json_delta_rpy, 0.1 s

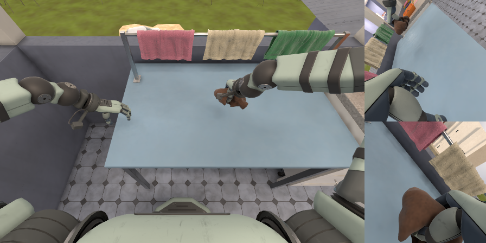R 556 -187 991, 6 0 -100, 100 -1 6, 9, tips 12 23 105, 17 45 105, 2 43 106, -11 39 102. L 459 254 962, 0 0 -100, -35 94 0, 56, tips 12 -5 104, 18 -74 105, 3 -73 105, -11 -74 102. Base. Head 0 57. Camera 124 3 1477, 54 0 -84, 0 -100 0

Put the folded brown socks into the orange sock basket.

{"right": {"grip": 0.00}, "base": {"forward": 0.0, "left": -18.4, "turn_left": 0.1}}
